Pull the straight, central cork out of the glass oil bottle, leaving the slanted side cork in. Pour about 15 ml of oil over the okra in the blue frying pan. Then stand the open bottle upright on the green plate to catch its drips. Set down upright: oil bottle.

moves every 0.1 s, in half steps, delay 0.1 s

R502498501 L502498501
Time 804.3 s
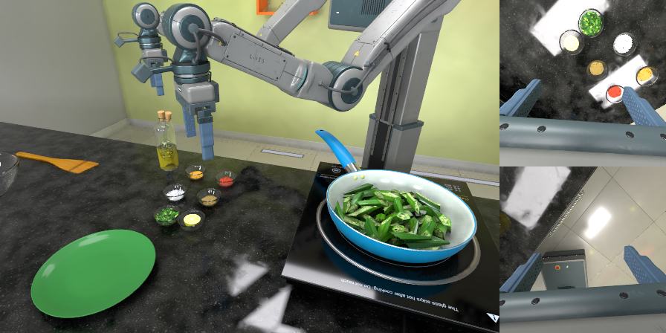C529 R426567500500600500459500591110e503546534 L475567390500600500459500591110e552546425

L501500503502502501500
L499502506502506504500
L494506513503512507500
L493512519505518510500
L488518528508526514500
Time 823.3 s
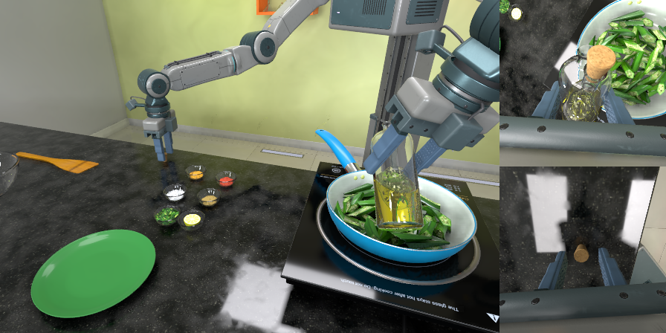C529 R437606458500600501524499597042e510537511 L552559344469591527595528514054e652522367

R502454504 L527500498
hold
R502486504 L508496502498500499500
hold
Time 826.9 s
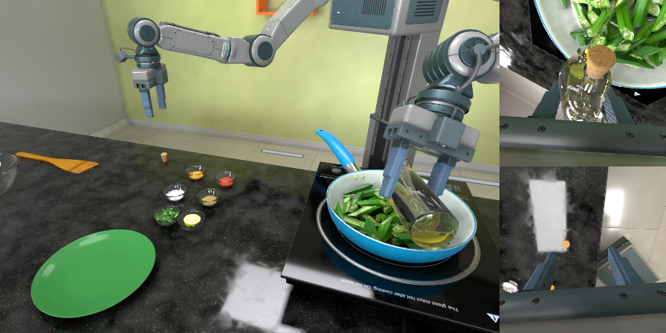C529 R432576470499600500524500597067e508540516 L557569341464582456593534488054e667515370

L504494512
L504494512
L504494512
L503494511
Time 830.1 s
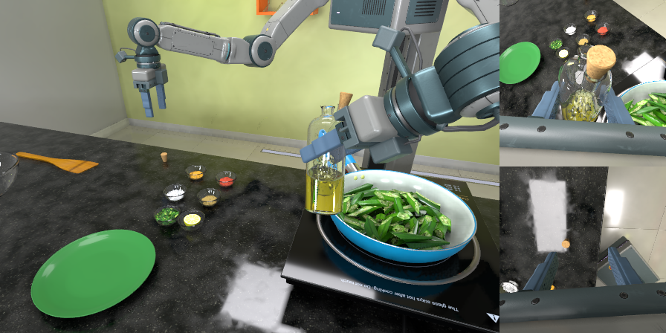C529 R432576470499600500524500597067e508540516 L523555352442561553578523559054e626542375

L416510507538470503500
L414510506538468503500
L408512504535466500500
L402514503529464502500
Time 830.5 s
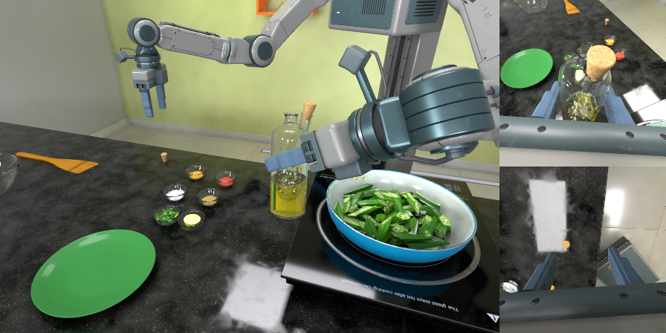C529 R432576470499600500524500597067e508540516 L509557352432549554566510574054e616547379

L405514502521464501500
L412512502513466501500
L441508501
L468502502
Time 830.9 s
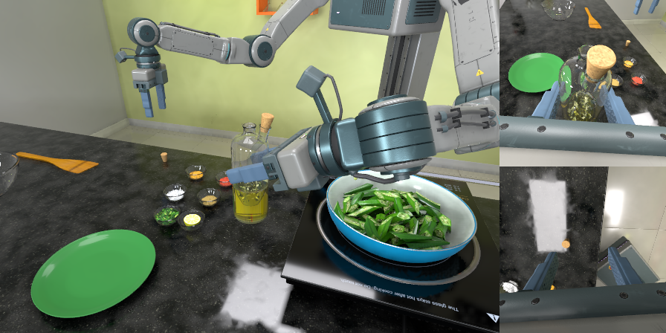C529 R432576470499600500524500597067e508540516 L493560352422542545550500586054e607550384

L489496503500494500500
hold
hold
hold
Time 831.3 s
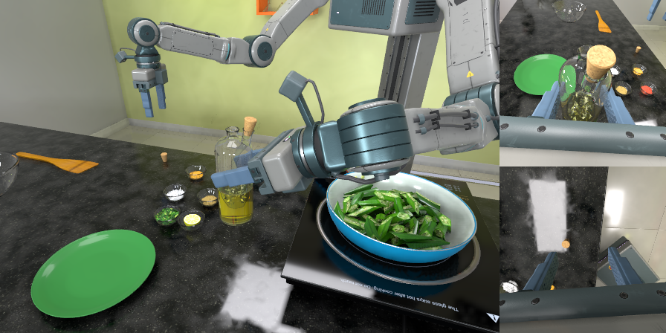C529 R432576470499600500524500597067e508540516 L492560352420542543548500588054e606551384

L502496504
L496498502500498500500
L485500502500494500500
L480500502500492500500
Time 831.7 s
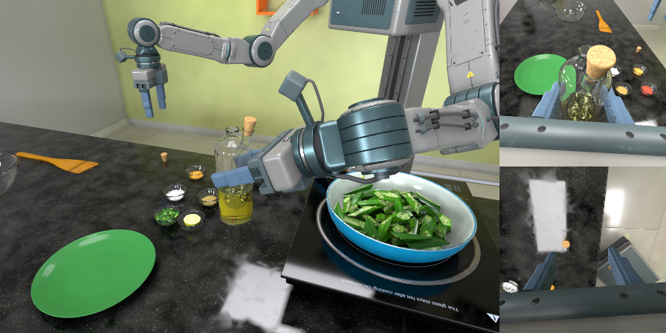C529 R432576470499600500524500597067e508540516 L491561352420542543547500588054e606551384

L483498504
hold
hold
hold
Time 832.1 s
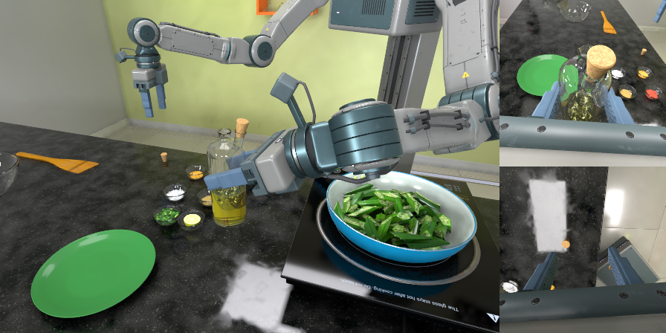C529 R432576470499600500524500597067e508540516 L489561352419543540545500589054e604552385

hold
hold
hold
hold
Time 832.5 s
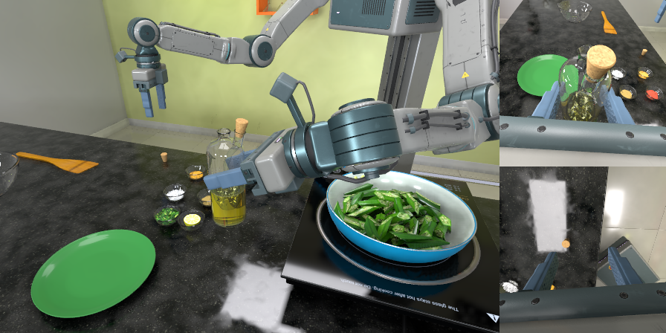C529 R432576470499600500524500597067e508540516 L489561352419543540545500589054e604552385

hold
hold
hold
hold
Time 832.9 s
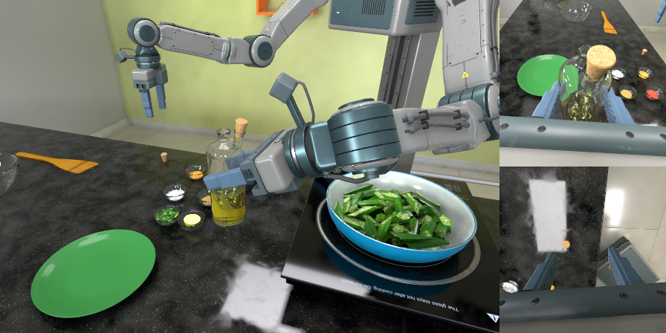C529 R432576470499600500524500597067e508540516 L489561352419543540545500589054e604552385

hold
hold
hold
hold
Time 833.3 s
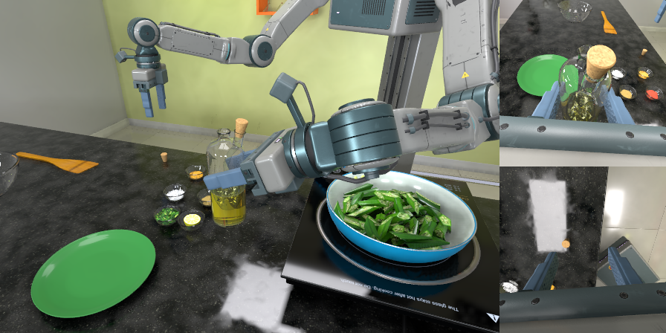C529 R432576470499600500524500597067e508540516 L489561352419543540545500589054e604552385

hold
hold
hold
hold
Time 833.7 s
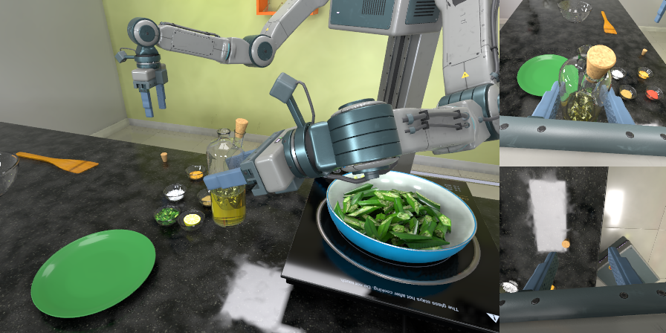C529 R432576470499600500524500597067e508540516 L489561352419543540545500589054e604552385

hold
hold
hold
L491498504500496500500
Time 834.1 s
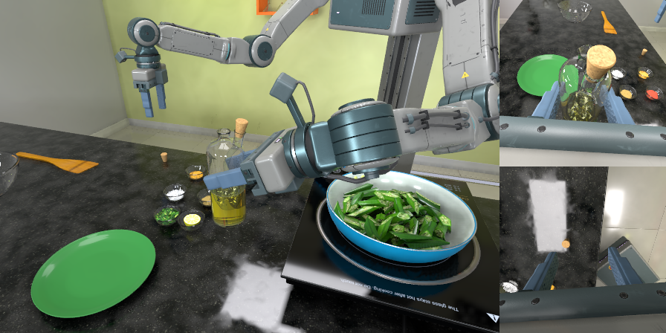C529 R432576470499600500524500597067e508540516 L489561352419543540545500589054e604552385

L477500502500490500500
L454504502500482500500
L436508501499476502500
L413514500499468502500
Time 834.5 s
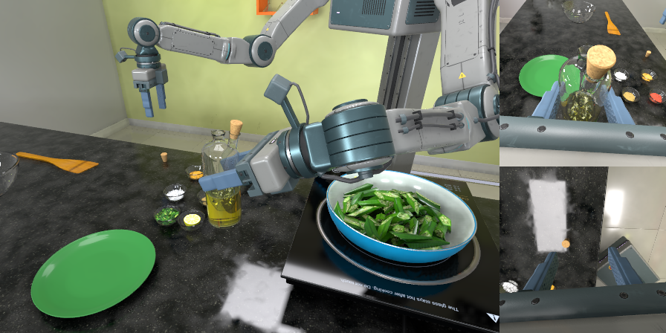C529 R432576470499600500524500597067e508540516 L483562352416543535538500592054e600553388

L394518500499460502500
L382520500500456500500
L375522501500452500500
L371520500500452500500
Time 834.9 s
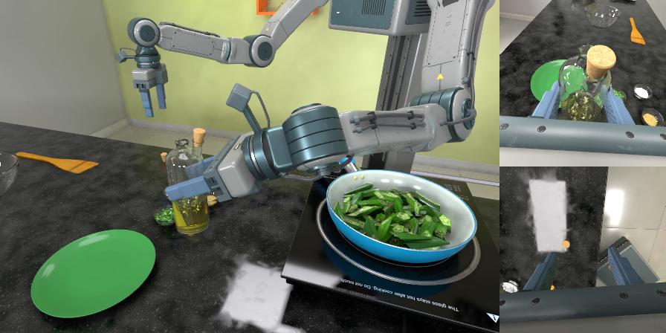C529 R432576470499600500524500597067e508540516 L466566351411542516517500598054e588554395

L371522500500450500500
L371522500500450500500
L375524501499452502500
L391532501499458502500
